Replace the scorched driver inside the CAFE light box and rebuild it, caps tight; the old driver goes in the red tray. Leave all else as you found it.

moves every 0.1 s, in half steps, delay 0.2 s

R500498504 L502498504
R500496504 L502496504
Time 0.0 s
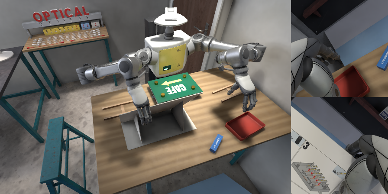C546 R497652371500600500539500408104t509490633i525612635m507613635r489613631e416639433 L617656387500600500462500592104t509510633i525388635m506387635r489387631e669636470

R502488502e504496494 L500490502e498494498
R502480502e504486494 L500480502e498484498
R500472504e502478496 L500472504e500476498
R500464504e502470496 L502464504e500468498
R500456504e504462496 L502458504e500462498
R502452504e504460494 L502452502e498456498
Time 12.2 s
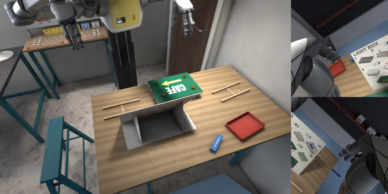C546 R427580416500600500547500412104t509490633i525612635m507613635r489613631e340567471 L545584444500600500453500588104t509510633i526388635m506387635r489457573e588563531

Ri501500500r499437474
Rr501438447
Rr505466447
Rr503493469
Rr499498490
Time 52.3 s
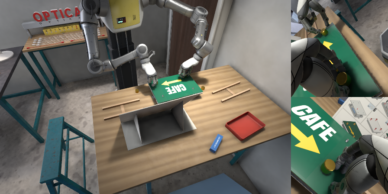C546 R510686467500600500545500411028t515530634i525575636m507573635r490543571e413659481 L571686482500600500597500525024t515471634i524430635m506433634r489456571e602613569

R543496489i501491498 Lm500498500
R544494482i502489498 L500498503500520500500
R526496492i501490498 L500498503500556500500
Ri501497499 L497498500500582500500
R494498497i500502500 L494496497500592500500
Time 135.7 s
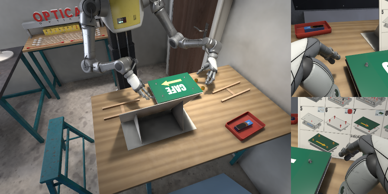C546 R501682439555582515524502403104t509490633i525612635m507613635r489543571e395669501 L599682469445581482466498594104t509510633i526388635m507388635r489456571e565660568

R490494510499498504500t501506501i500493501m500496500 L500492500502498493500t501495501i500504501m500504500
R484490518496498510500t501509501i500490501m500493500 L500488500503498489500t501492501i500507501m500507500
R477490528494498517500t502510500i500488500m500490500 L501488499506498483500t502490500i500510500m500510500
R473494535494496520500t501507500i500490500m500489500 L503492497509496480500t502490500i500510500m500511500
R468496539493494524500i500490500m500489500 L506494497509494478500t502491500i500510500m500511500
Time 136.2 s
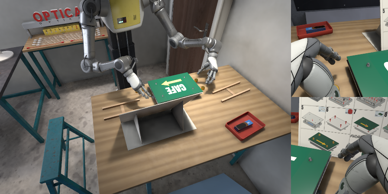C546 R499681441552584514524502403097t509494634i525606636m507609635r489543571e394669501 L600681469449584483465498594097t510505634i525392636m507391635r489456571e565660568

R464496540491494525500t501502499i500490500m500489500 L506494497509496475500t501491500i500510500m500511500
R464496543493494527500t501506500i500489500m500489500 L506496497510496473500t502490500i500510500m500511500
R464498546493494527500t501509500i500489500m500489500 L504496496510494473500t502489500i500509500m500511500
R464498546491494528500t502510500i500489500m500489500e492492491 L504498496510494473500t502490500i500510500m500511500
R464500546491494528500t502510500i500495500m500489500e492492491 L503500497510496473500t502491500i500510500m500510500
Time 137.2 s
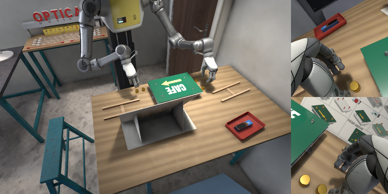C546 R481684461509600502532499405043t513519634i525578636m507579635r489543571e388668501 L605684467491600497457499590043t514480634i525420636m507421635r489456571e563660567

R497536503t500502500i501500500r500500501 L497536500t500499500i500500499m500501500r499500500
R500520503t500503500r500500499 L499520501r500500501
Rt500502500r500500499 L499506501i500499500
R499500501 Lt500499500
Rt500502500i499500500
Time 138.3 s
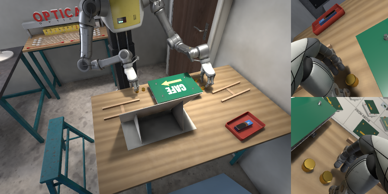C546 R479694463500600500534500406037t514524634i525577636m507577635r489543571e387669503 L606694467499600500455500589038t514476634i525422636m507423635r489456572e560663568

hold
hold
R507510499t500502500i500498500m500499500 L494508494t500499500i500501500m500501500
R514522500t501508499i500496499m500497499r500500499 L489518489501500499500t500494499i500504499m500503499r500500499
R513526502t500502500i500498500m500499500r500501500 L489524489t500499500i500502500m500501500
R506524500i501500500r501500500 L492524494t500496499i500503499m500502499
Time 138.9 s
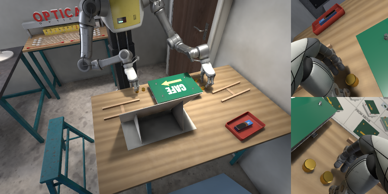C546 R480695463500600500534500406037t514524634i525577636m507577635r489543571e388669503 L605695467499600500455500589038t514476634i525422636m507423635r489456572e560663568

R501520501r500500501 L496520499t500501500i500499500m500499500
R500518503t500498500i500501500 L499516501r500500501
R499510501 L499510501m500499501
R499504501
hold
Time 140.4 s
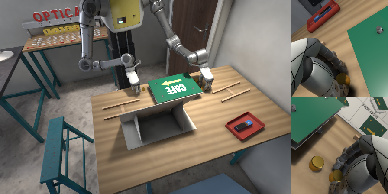C546 R482702463500600500534500406020t516532634i526569635m507568635r489544571e388670505 L604702465500600500455500589021t515469635i525432636m507432636r489456572e558663566

R499452501500484500500t501514496r500500497 L499480501t501488497i499507498m500505498r500500497
R499424501500474500500t500511497i499493498m500495498r500500497 L499474501t501488497r500500497
R501408499500466500500t500509498m500496499r500501497 L499472501t501488497m500506498r500500497
R511420495500462500500t500511497m500495498r500501497 L499466501t501485496i499508498r500500497
R523442486500462500500t501514496i499493498m499494498r500501497 L499458501500502500500t501484495i499509497m500507497r500499497
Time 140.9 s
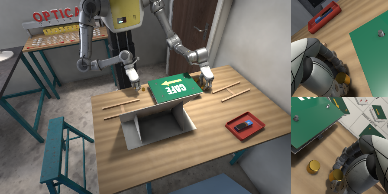C546 R482693463500600500544500410018t516534633i526569635m507568635r489544566e387667499 L604699465500600500455500589019t516467634i526432636m507431635r489456567e558663566

R533470479500462500500t501515496i499492498r500501497e508462436 L499454501t501483495r500499497
R541488474501462499500t501515496m500493498 L497454500t501483495m499508497
R547496471501462499500t501515496i498491498r500501498 L492458497500502500500t501483495i498509497r500499498
R547498471500464500500t501514496r500501499 L483460494500504500500t501483495
R547498471499464499500t501515495 L479462490t501483494m500507497r500499499
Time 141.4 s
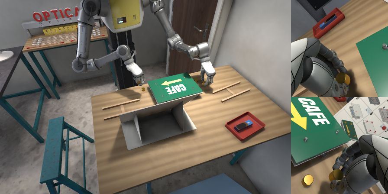C546 R489680458499600500573500431018t516534634i526569635m506567635r489545561e387658484 L604689465500600500456500590019t516466634i526432635m507431635r489455562e561662565

R547498471500462497500t501515495 L478464488500504500500t501483494r500499499
R547498471501462499500t501515495i499491497 L471476484500504500500t501483494
R546498470501462499500t501515496 L462490481500504500500t501483495
R546498470500462497500t501514496 L458498477500506500500t501483495
R547498471500462497500t501515496 L458498477500506500500t501483495
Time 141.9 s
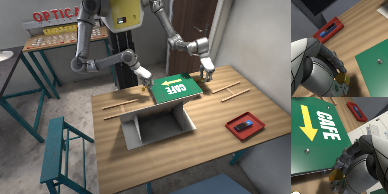C546 R502680451499600500592501460018t516534634i526569636m507567635r489546560e394649470 L598680462500600500459500591019t516466634i526432635m507431635r489454560e561660562

R547498471500462500500t501515495 L459498478500504500500t501483495
R547496471500464500500t501515495 L462498481500504500500t501483495
R549496472500464497500t501515495 L462498481500504500500t501483495
R547498474500462497500t501515495 L466500483499504501500t501483495
R546498472500462500500t501515495 L475502488499504501500t501483495
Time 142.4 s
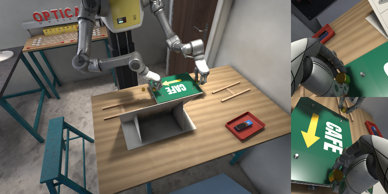C546 R515680442499600500600501495018t516534634i526568635m507567635r489546560e404637459 L588680455500600500463500593019t516467634i526432635m507431635r489454560e557661558

R541500474500466500500t501515495 L482506493t501483495
R530506482499474499500t501515496 L486506494500502500500t501483495
R517510492499480499500t501515496 L487506496t501483495
R507506499t501515496 L492502497t501483495
Rt501515495 Lt501483495
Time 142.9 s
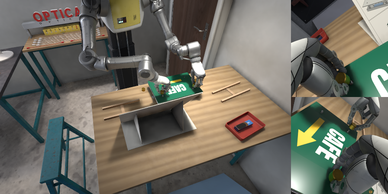C546 R526681435499600500596501526018t516534633i526568635m507567635r489546560e419628453 L582682451500600500465500594019t516467634i526432635m507431635r489454560e554661555

Rt501515495 Lt501483495
Rt501515495 Lt501483495
R497498500t501515496 Lt501483495
R497504500503500497500t501515496m499494497 L499504504500502497500t501483495
R496510499504500496500t501515496 L499510504t501483495
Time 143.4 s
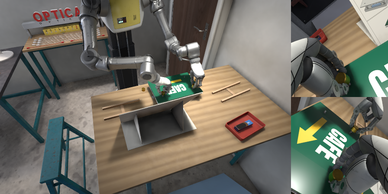C546 R527683435500600500595500531018t516534633i526568635m507567635r489546560e421628453 L581682451500600500466500594019t516467634i526432635m507431635r489454560e553661555

R496512499t501515495 L499512504t501483495
R497510500501500499500t501515496 L497510503t501483495
R500508503t501515496 L497508503t501483495
R499508504500502500500t501515495 L499508501500502500500t501483495
R497510503500516500500t501515495m500495498 L499504501500514500500t501483495
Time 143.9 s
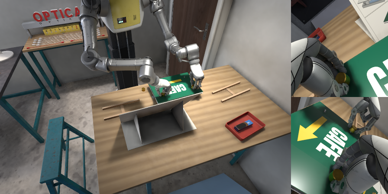C546 R527685434502600502595497531018t516533634i526568635m506567634r489546560e421629454 L581685451501600500466500594019t516467634i526432635m507431635r489454560e553662556

R497508503500530500500t501516496 L499500501500528500500t501483495
R499500501500536500500t501514496 L500500500500536500500t501483495
R499502501500536500500t501515496 L500500500500538500500t501483495
R499502501500536500500t501515495 L500500503500538500500t501483495
R499500501499538499500t501515495 L501500501500536500500t501483495
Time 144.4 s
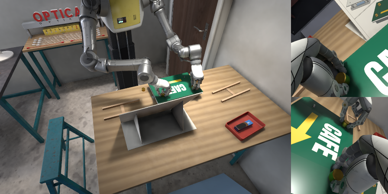C546 R527686434502600502599498510018t516534634i526568635m506567634r489546560e418633456 L581686451501600500487500599019t516467634i526433635m507432635r489454560e557660558

R500500503497538500500t501515495 L500500500500536500500t501483495
R500500503499538501500t501515496 L499500501499536501500t501483495
R499500501500538500500t501515496 L500500500499538501500t501483495
R499500501499538499500t501515495 L500500500500538500500t501483495
R500500503499536499500t501515495 L499500501501536501500t501483495
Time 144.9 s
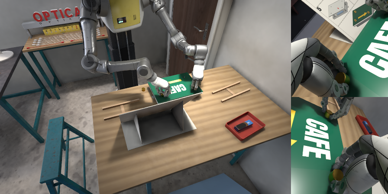C546 R527686435502600501597498476018t516533634i526568635m506567634r489546560e416640461 L581686451502600499521500598019t516467634i526432635m507432635r489454560e566655558

R500500503500538500500t501515495 L499500501501536501500t501483495e517476478
R500500503500538500500t501515496 L500500500500538500500t501483495
R500500503499534501500t501515496 L499500501500534500500t501483495
R500500503499522501500t501515496 L499500501499522501500t501483495
Rt501515495 Lt501483495
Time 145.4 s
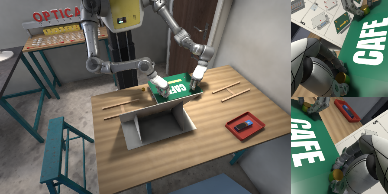C546 R527686435503600500584497445018t516533634i526568635m506567634r489546560e418649469 L581686451501600499553500585019t516467634i526433635m507432635r489454560e573649555

R499500501t501515495 Lt501483495
Rt501515496 Lt501483495
Rt500511497i499493498m500496499 Lt501487496i499507498m500505498
Rt500504499i499498499m500499499 Lt500496499i500502500m500502500
Rt500499500i500501500m500501500 Lt500501500i500499500m500499500
hold
Rt500499500i500501500m500501500 Lt500501500i500499500m500499500
Ri500501500m500501500 Li500499500m500499500
Rt500498500i500502500m500502500 Lt500502500i500497500m500497500
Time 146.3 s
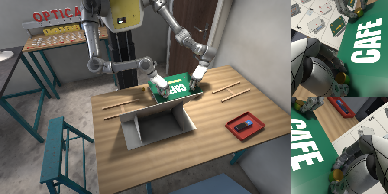C546 R527686435503600500580498440021t515532634i526569635m506568634r489546560e420651471 L581686451501600499558501581022t515468634i526431635m507430635r489454560e574647554

Rm500502500 Lt500502500
R499498501 Lm500499500
Ri500501500m500502500r500498504 Lt500501500r500502504
R501498499r500497507 L501498504t500501500r500503507
R517498489500500503500t500499500i500501500m500502501r500497507 L511498520503500500500i500499500r500503507
R534496481500500506500r500499506 L519498537m500499500r500501506
R537496501e544480491 L502498540r500500504
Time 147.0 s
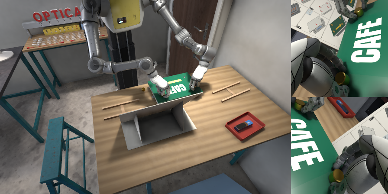C546 R527687435503600500580498440026t515529634i526572635m506571634r489544564e420651471 L581686451501600499558501582027t515471634i526428635m507428635r489456564e574647554

R531496529t502511499 L477502534i498506499m500509498
R511496545t503518499 L459502512i498507499m501515497
R488498545t503519498 L456500490i499502500m500517496
R466500533t501508499 L468498467m500513497
R450500518t500499500r500500501 L481498454i501499500m500502499
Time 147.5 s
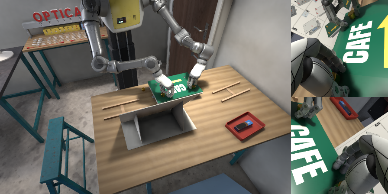C546 R533686437500600500580500440031t514525634i526572635m506573635r489543570e427649471 L578686457500600500558500582031t515472634i525427635m507422636r489457570e574650560

R449500494t499496501 L505498456m500496501
R457500475501500501500r500500501 L523496464r500500501
R458502457t500498500m498492498 L542494468
R464506446m496482496 L544498465t502489499
R481504440t500499500i498498500m497477494 L538498488t502488499
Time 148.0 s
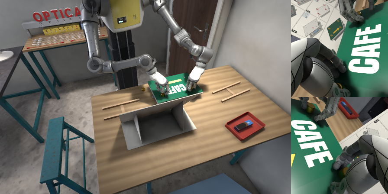C546 R525685441501600500581499441034t515530634i526572635m510588638r489543571e418651472 L577686449500600501557499582037t513481635i526427635m507429635r489457571e572646551

R502502448i495489498m499485495 L532494516t501495499
R527494471i497491499m500499500 L528492543t500501500
R545494492i499499500m501505502 L518496555
R545496512i500501500 L497500551
R538498527 L474502545501500501500
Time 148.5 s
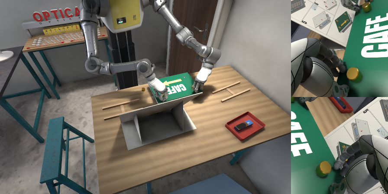C546 R523687428500600501580500440025t515528634i525572635m506567633r489543571e419648468 L586686448501600500558500581026t515470634i526427635m507428635r489457571e576642549

R529496541i501501500 L456502540i501513498
R529496558t501508499e524508513 L451500533i500519497
R516494562t503516498 L447500518i498517497m502507499
R494494551t503519498 L458502491i499504499m501513497
R468500531t501507499 L471502464i500497501m501509498
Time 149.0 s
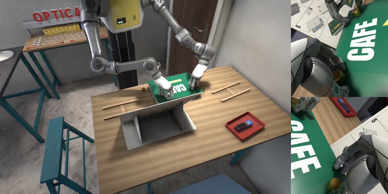C546 R532687434500600501580501440041t513515635i526573635m507572635r489543571e427648470 L580686456501600499557500582034t515472634i526427635m506417637r489457571e575649560

R450504512t500499500 L482500450m500501499
R449502491 L502498453i500496501m500498500
R455498477 L522496465m500497501
R457500458 L542494468t501495500
R466504447m496482496 L544496468t502488499
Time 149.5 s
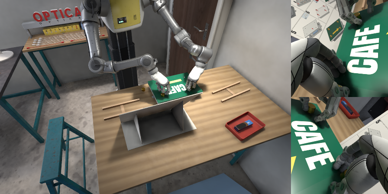C546 R527686442501600500580499441030t515530634i526573635m509580637r489543571e420652472 L575687450500600501558499582032t514476635i525428635m507428635r489457571e572647552

R483504442m496477495 L538496488t502488498
R501500449i495488498m498485496 L532494516t501495499
R527494471i497491499m500499500 L526494541t500501500
R544494491i499498500m501505502 L519496557
R545496512i501501501m501506502 L498500552
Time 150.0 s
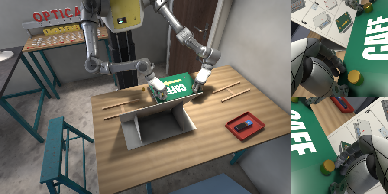C546 R522687429500600500580500440026t515529634i526574635m506568634r489543571e417648468 L585687445500600500558500582026t515469634i525427635m507427635r489457571e575642547

R538498527 L474502542
R529496541t500501500i501501500 L454502539i502514498
R529496558t501507500 L450500535i502520498e483526520
R516494562t503516499 L450500518i499518497m501508498
R495496552t503519499e490512510 L459500490i500503500m500513497
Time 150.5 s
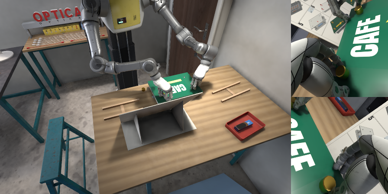C546 R530687430499600500580501440041t513516635i526573636m507573635r489543571e426647469 L583686454501600499557500582037t515471634i526417637m505420637r489457571e576647558

R470500532t501507499 L469500463i500497501m500509497
R450502512t500499500 L480500450i500495501m500502499
R446500491 L504498455i500497500m500498500
R455500477 L523496464i500498500m500497501
R460502458m498491498 L543494470
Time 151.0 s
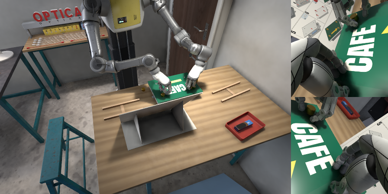C546 R528686442500600500580500440025t515532634i526573635m507574636r489543571e421651472 L575686452500600500558500582026t515471634i526429635m507430634r489457571e572649554

R466504447t500499500m496481496 L544496468t502489499
R481502440m496477494 L538496488t502487498
R499500448i495488498m498484495 L534494515t501495499
R527494471i497491498m500499500 L526494541t500499500
R545494492i499499500m501505502 L518496555t500502500
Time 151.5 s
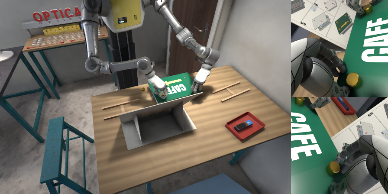C546 R522687432500600500580500440030t515529634i527579636m507571635r489543571e416649469 L584687444499600500558500582028t515471634i526427635m507427635r489457571e574642546

R547496513 L498500552
R538498527i501502501m500504501 L475502544t500502500
R529496541 L454502539i501513498
R529496558t501508499m500501500 L451498533i500519497
R516494562t503517498 L449498519i498517497m501508498
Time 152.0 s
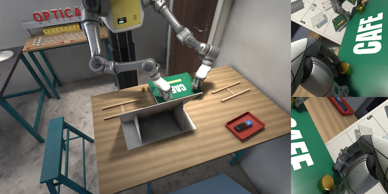C546 R530687428499600500580501440035t514521635i525573635m507572635r489543571e425647468 L585686454500600499557501582035t515471634i525412637m507427635r489457571e576646556

R494494551t503519498 L459500492i500504500m501512497
R468500533t501508499e469512505 L469502463i500497501m500509497
R450504512t500499500 L481500449m501501499
R448502489t499496501 L502498453m500499501
R457498475 L523496464m500498501
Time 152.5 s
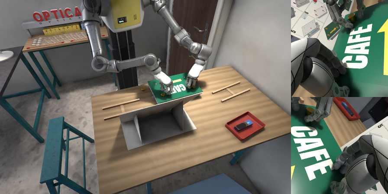C546 R531686442500600499580500440024t516532634i526573636m507573635r489543571e424651472 L575686455500600500557500582026t515472634i526431635m507429634r489457571e573650557

R460500458m498491498 L543494470t501495500i500499500
R466502447m496481496 L543496470t502488499m500499500
R480502442i498497499m497478495 L537494489t502487499
R501498449i496488498m499486496 L532492516t501495499
R527494471i498491498m501500500 L526494541t500500501
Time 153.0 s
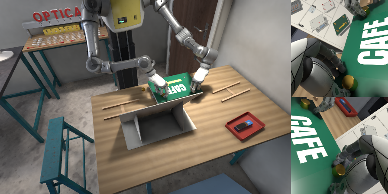C546 R523686436500600500581500441037t515528635i529583637m507579637r489543571e416650470 L582687445499600500557500582031t514474634i525427635m507428635r489457571e574643547

R545494492i500498500m501505502 L519498554t500502500
R547496513i500501500 L497500551
R538498527m500503501 L475502544t500501500
R529496541 L456502540i501514498
R529496558t501508499 L451498533i500519498
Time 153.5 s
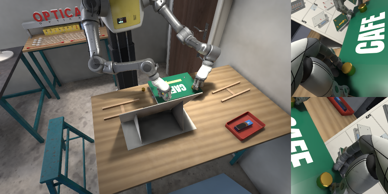C546 R529687428499600500580501440029t515526635i525571635m507572635r489543571e424647468 L587686452500600499557501582034t515471634i524415637m507427635r489457571e577644554

R516494562t503517498 L450498518i499517498m501509498
R494494551t503520497e490512510 L459500490i500503500m501513497
R467500532t501507499 L469500463i501497501m500510498
R450504512t500499500 L482500450m500502500
R449502491t499496501 L502498453i500497500m500498500
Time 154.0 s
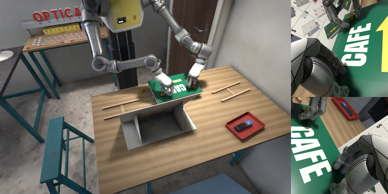C546 R533686441500600499580500440026t515530634i525573635m507573635r489543571e426650471 L576686457500600499557500582026t515472634i525432635m506427635r489457571e574650559

R455498477 L525496465
R458500457m497491498 L542494468m500498500
R466504447m496481495 L543496467t502488498
R480502442m497477494 L537496489t502488498
R498500449i496488499m499484495 L532492513t501495499
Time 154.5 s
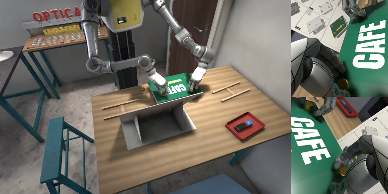C546 R524686439501600500581499441037t515529634i527575635m509590639r489543571e417651471 L580687447500600500557500582037t513480635i525428635m507427635r489457571e574644549

R509494475i498491499m500499500 L519492520t500501500
Ri500498500m500505502
Ri500501500
Rm500504501 L500500500
hold
